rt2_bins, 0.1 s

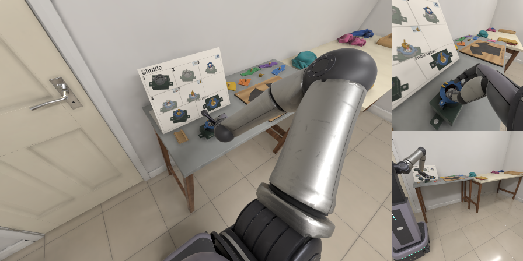R 481 -363 893, 67 13 -73, 19 -98 0, 13, tips 13 21 105, 13 58 105, 6 36 61, -8 34 55. Base. Camera 116 -44 1394, 55 -35 -76, -53 -85 0

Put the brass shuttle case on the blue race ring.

0 130 127 132 128 128 128 186 128 126 128 128 131 128 128 128 129 128 128 128 128 128 128
